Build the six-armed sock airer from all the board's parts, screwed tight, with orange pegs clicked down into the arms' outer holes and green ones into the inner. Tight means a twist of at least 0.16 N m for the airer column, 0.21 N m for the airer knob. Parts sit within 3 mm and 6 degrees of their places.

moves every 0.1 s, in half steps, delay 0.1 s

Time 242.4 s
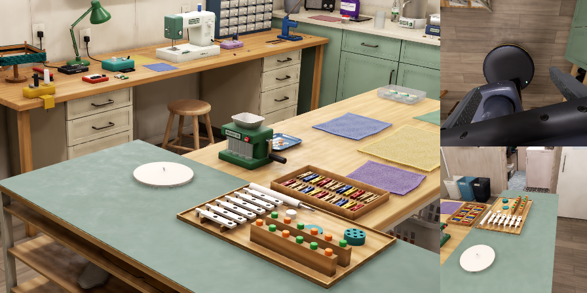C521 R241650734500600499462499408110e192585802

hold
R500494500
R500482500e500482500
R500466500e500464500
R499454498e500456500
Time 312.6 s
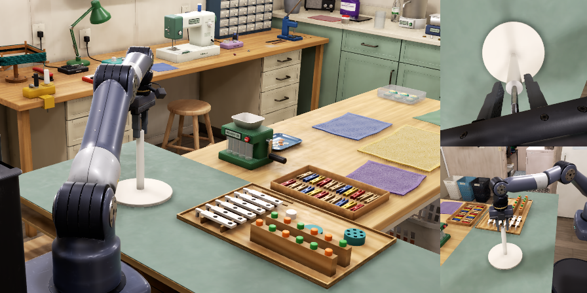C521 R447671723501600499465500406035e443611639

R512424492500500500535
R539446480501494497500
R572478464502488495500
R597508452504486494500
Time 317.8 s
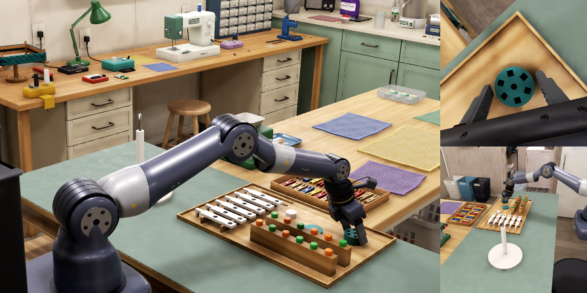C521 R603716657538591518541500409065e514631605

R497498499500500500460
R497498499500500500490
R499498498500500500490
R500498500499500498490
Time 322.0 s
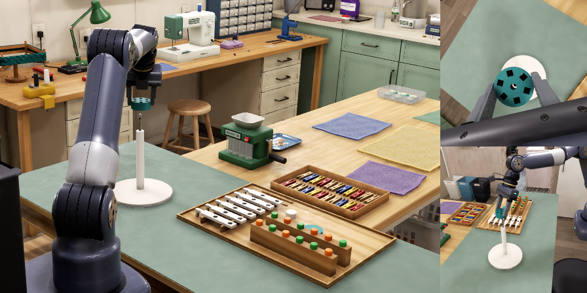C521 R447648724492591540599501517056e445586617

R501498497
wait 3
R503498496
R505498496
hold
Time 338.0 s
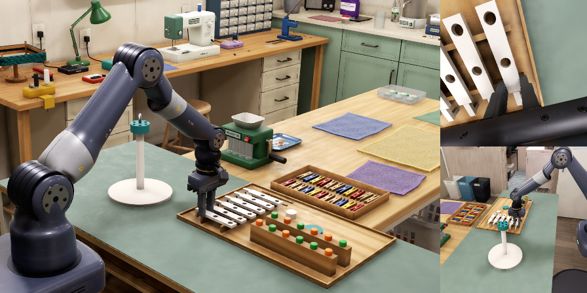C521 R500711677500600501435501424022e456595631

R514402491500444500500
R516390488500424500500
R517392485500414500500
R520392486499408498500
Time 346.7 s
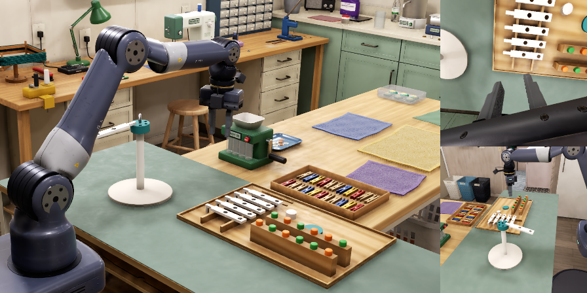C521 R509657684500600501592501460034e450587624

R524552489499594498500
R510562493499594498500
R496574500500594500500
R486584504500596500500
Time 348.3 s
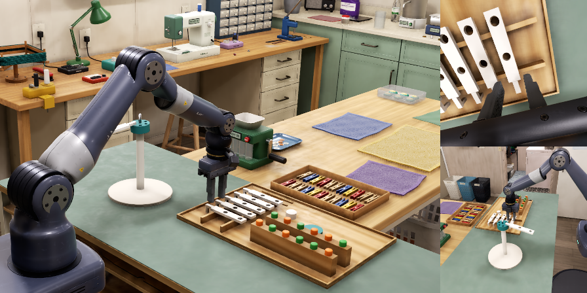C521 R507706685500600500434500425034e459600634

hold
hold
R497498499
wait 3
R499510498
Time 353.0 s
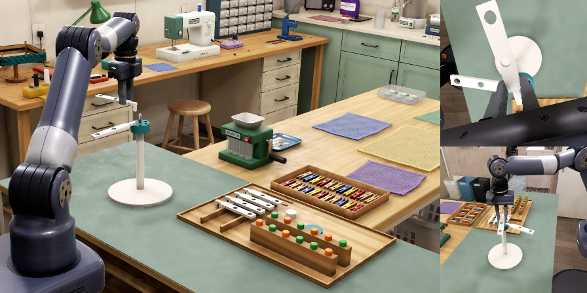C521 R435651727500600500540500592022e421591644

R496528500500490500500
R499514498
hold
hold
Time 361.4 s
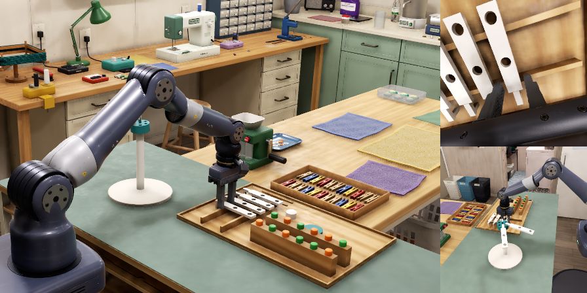C521 R514714693500600500434500425034e464612640

R499498498500500500466
hold
hold
hold
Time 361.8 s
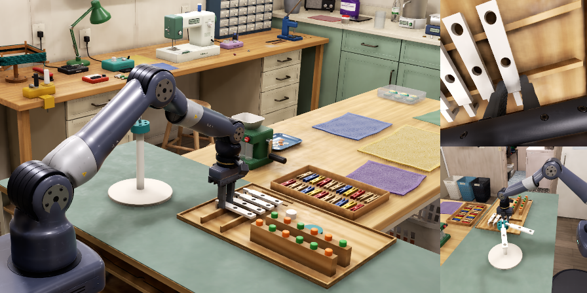C521 R514714693500600500434500425022e464612640

hold
hold
R499478498
R499452498500498500500
R496420500500482500500
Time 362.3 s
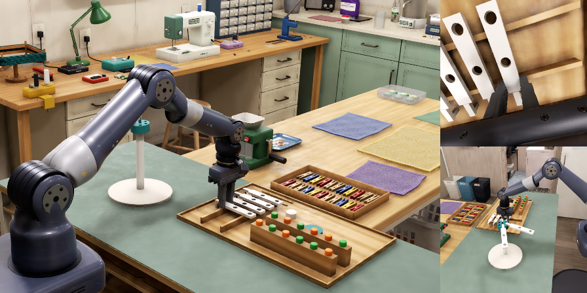C521 R514713693500600500434500425022e464611640

R491396504500462500500
R487376506500446500500
R486372507500438500500
R484370508500434500500
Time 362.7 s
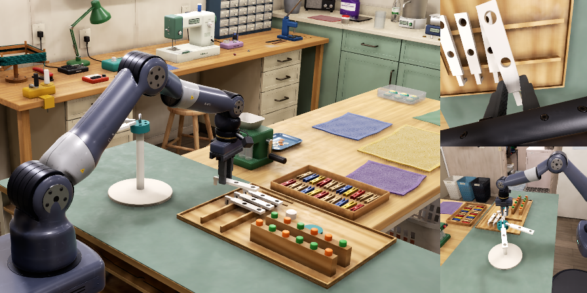C521 R512688694501600500460501408022e457599635

R480372509500430500500
R470374516500424500500
R456382525500420500500
R437400536500416500500
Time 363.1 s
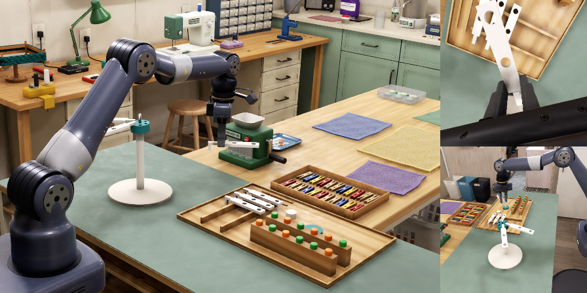C521 R506661698501600501514501401022e451593633

R420418546500414500500
R403442556500416500500
R395466563500420500500
R393484563500426500500
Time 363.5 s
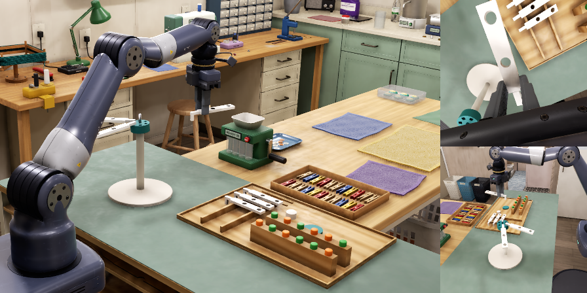C521 R488646709501600500569500427022e443592637

R389494565500430500500
R387502566500432500500
R391506564501432502500
R397510559501434502500
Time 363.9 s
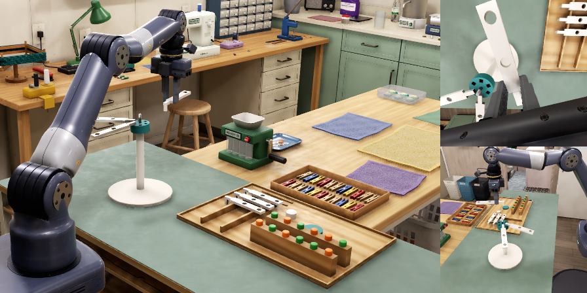C521 R467645722501600500594499467022e435595644

R408518554500440500500
R429530542500452500500
R455536526501466502500
R476532511503480501500
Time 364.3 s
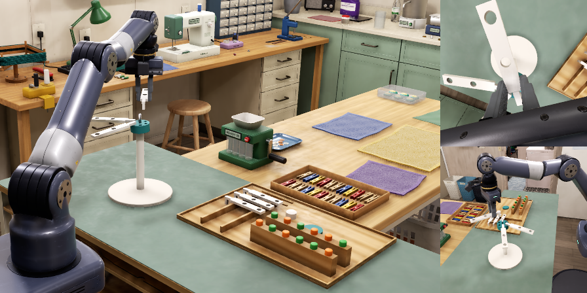C521 R448649734501600500599499510022e428602653

R492524502502492499500
R499512498500498500500
R501504497
hold
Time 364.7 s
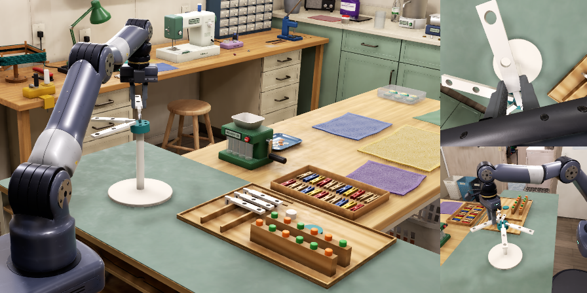C521 R445655736500600500598500520022e426602654

hold
hold
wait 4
R502498495
R502502495501500497500
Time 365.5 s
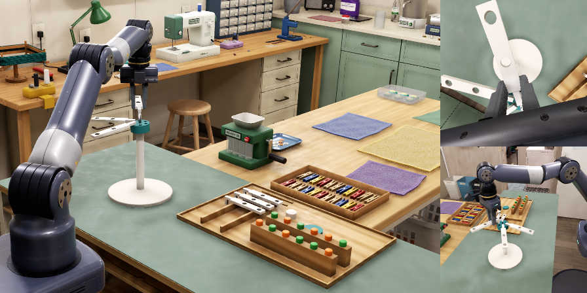C521 R445655736500600500598500520022e426602654

R499504494
R497506495501498497500
R500508496
R500508496
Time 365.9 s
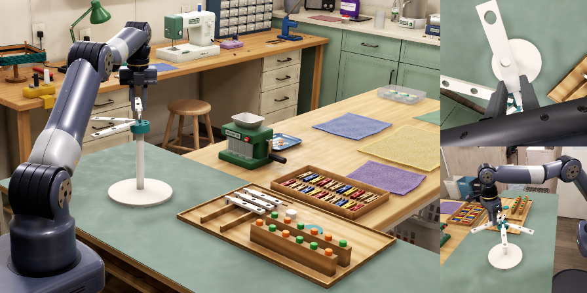C521 R445657736502600500598498520022e426601653

R500508496
R501508497
R501510497
R500510496
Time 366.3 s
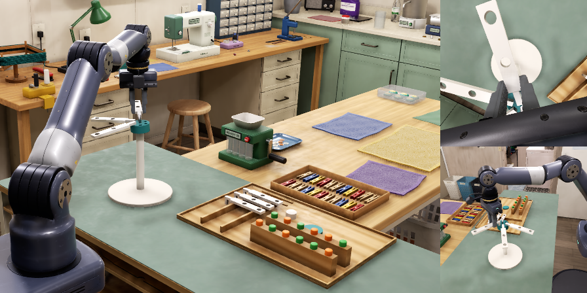C521 R445659736502600500598498520022e426601653

R500508496
R501508497
R501510497
R501510497
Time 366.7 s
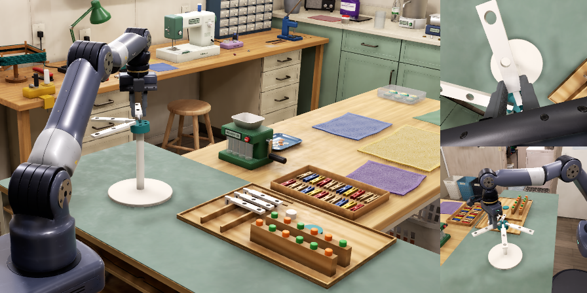C521 R445662736502600500598498520022e426601653

R500506496
hold
hold
R501498497
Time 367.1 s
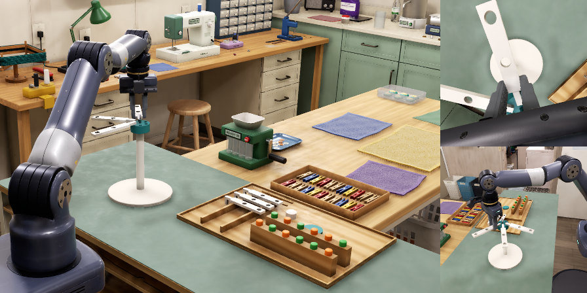C521 R445663735502600500598498520022e426601653

hold
hold
hold
hold
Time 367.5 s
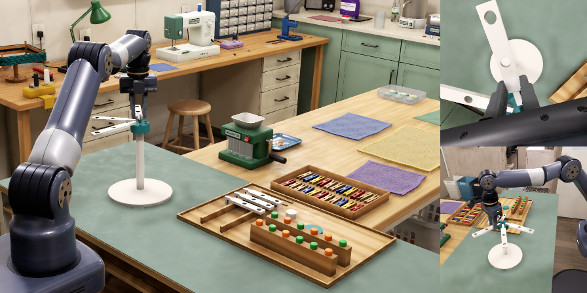C521 R445663736502600500598498520022e426601653

hold
R500498496500500500512
hold
hold
hold
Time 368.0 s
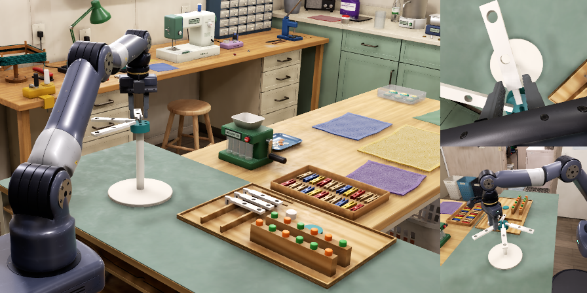C521 R445663735502600500598498520034e426601653

R501496497
R501482497
R503466496502502499500
R520460486502514499500
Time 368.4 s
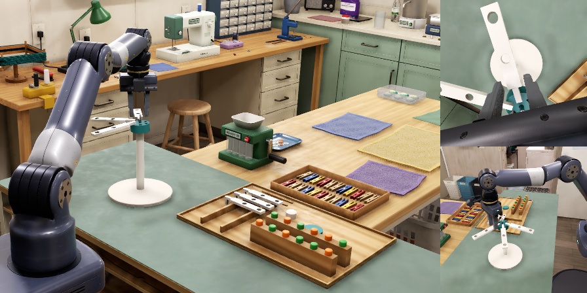C521 R445659735502600501598498520034e426601652

R545464474500530500500
R575468463501550502500
R597474452503564501500
R608478447501570502500
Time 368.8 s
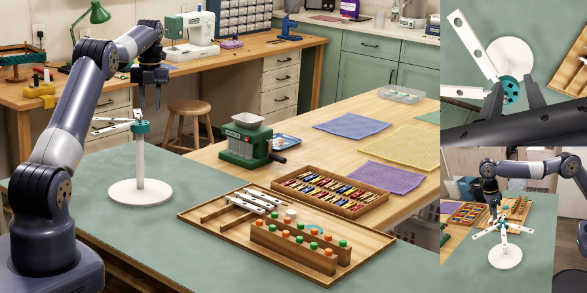C521 R457653730502600501600498492034e430599650

R613478445501576502500
R613488445500580500500
R612500443500582500500
R606522448500586500500
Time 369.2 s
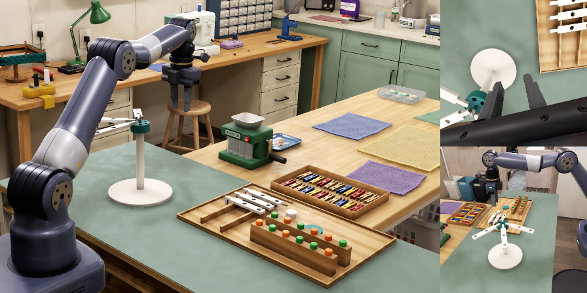C521 R481650718501600500579499439034e440597644

R599542452502588499500
R590564456500590500500
R577580462501586502500
R563596470501582502500
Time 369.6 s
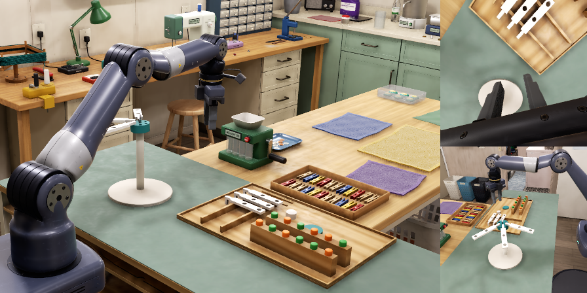C521 R502662709501600500525500403034e451600640

R554604475502578499500
R546608476500574500500
R544608477500572500500
R538592482500560500500
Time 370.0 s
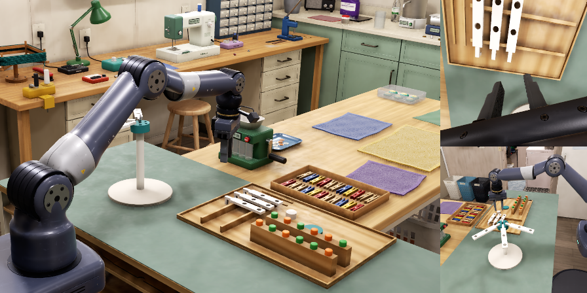C521 R514685703500600500467500406034e459607640

R528576485500550500500
R521556488500536500500
R514542491499524498500
R509532496501514497500
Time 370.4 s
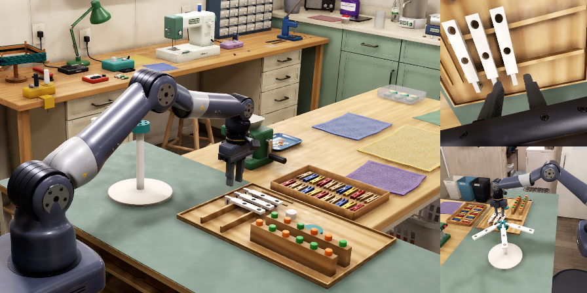C521 R520700701500600500438500422034e465615642

R503528496502506499500
R501516497500502500500
hold
hold
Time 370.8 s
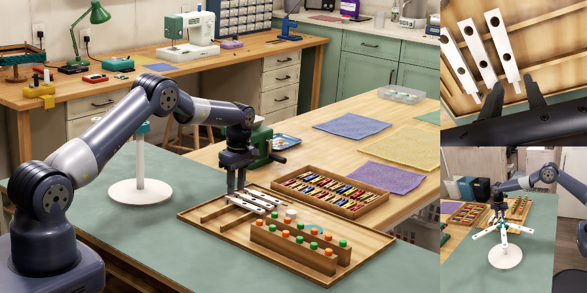C521 R521706700500600500434500425034e467618642

hold
hold
hold
R497500499
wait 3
R499510498
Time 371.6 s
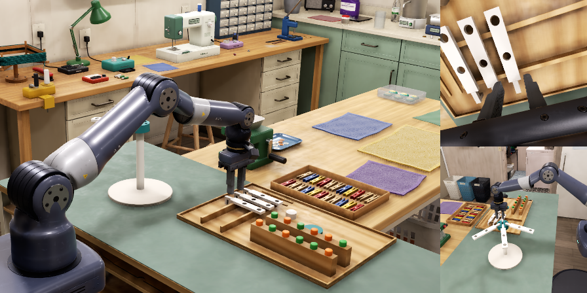C521 R521706701500600500434500425034e466618643

R499522498
R501528497
R501528497
R501524497
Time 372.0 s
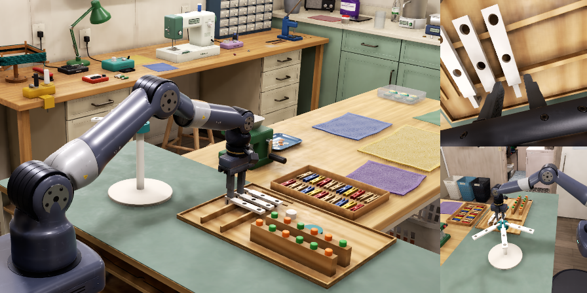C521 R521711701500600500434500425034e467621643

R499518498
R499510498
hold
hold
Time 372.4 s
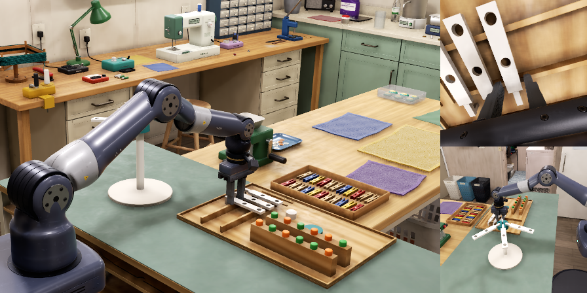C521 R521714701500600500434500425034e468622644

R499498498501500502466
hold
hold
hold
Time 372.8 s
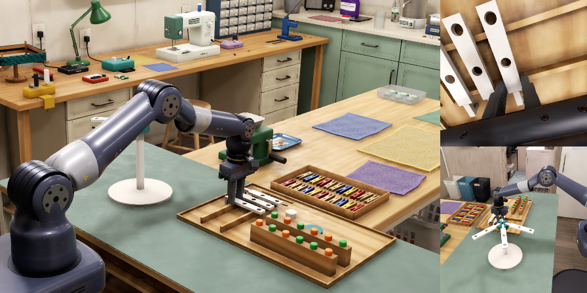C521 R521714701499600500434500425023e468622644

hold
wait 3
R499480498
R499456498499502498500
R496424495501506497500
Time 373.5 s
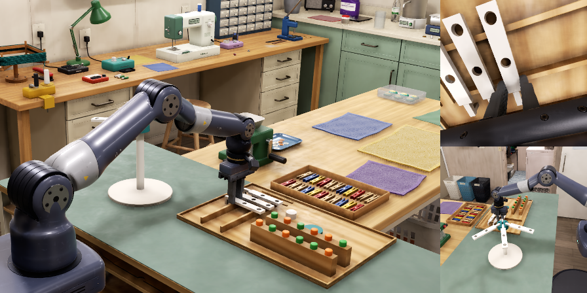C521 R521711701500600500434500425022e467620643

R492400493500510500500
R490382489501514502500
R490378487500516500500
R489374485500516500500
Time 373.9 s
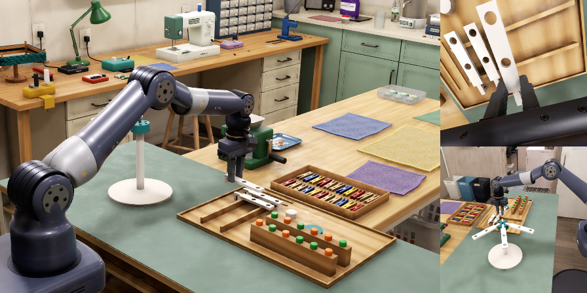C521 R520693700500600501429500430022e464611640

R487374486498516501500
R479378488498518501500
R467384491500520500500
R444394498500524500500
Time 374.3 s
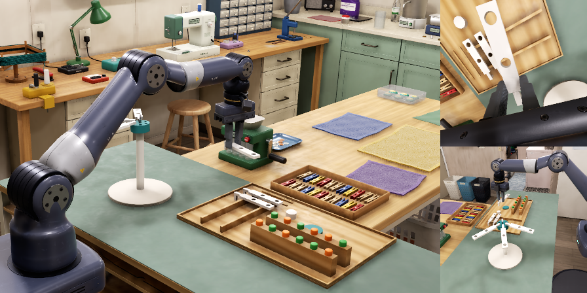C521 R516666697500600500420500439022e459601635

R420414504501524502500
R400442513500524500500
R385466518500524500500
R378492522498520501500
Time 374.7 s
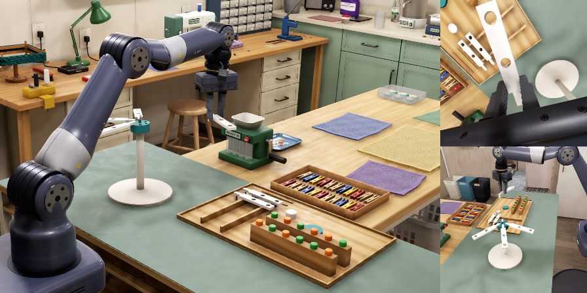C521 R500648698500600501411501455022e448590631

R380508523499518503500
R383516524501518502500
R383516524500518500500
R395514520500516500500
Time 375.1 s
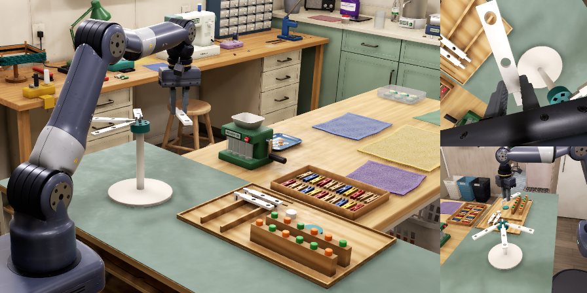C521 R474648704500600500405500469022e435583629

R409514518501514502500
R431514512501510502500
R451512509500506500500
R471514505500504500500
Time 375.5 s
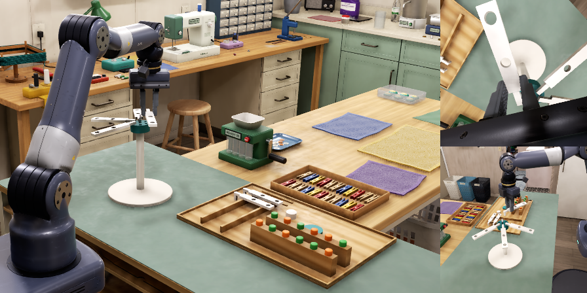C521 R453652709500600500402500479022e426581630

R485516500
R495510498
R498502496
hold
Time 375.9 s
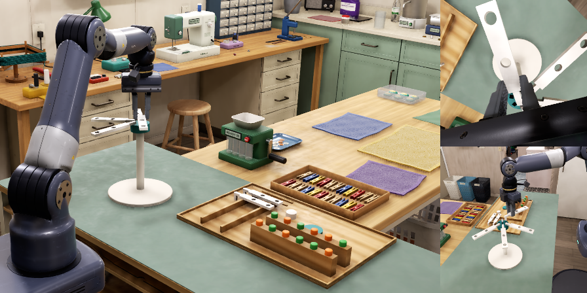C521 R450655710500600500402500480022e425581630

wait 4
R503498496
hold
hold
hold
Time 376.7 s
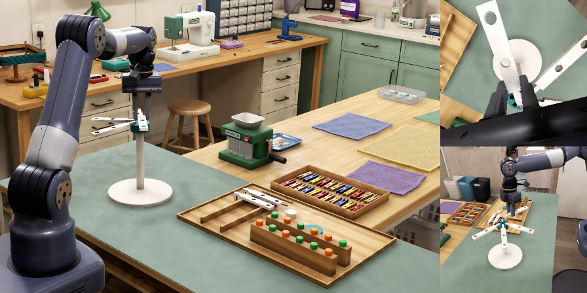C521 R450655709500600500402500480022e425581630

R499500498
R499504498
R499506498
R499506498
R499508498
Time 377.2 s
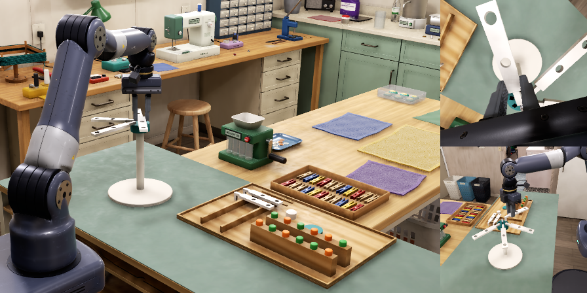C521 R450656710500600500402500480022e425581630

R501510497
R501510497
R501508497
R501510497
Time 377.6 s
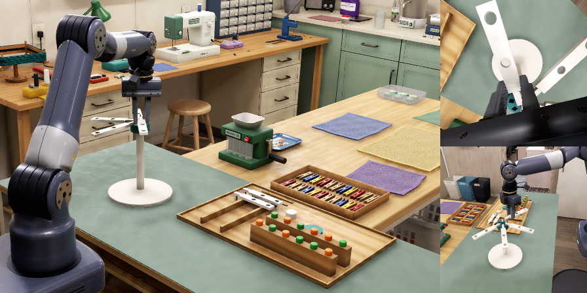C521 R450659710500600500402500480022e425582631

R501510497
R501510497
R501510497
R500510496
